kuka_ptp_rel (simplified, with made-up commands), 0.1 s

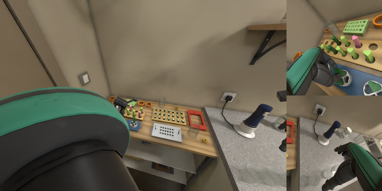R joints 83 36 -75 96 -126 81 -122, 562 -92 300, 0 0 -100, 100 0 0, 96, tips 15 -12 123, 21 106 124, 4 106 125, -13 107 122, -28 104 102. L joints -17 13 40 118 -7 -87 49, 252 571 84, 1 1 -100, -13 -99 -1, 10, tips 15 -27 125, 16 -60 127, 6 -44 67, -10 -41 59, -22 -40 53. Torso joints 414. Base. Head 51 34. Camera 59 69 612, 52 64 -57, 78 -63 -1

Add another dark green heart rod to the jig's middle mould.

L: PTP_REL {A1 0.18, A2 0.23, A3 0.23, A4 0.53, A5 0.20, A6 -0.78, A7 -0.30}
L: GRIP(15.6)
L: SET_thumb({thumb_x 0.0, thumb_y 3.0, thumb_z 0.0})
L: SET_index({index_x -0.5, index_y -5.2, index_z -0.5})
L: SET_middle({middle_x 0.0, middle_y 0.0, middle_z 1.1})
L: SET_ring({ring_x 0.0, ring_y 0.0, ring_z 1.0})
L: SET_little({little_x -0.2, little_y 0.0, little_z 1.0})
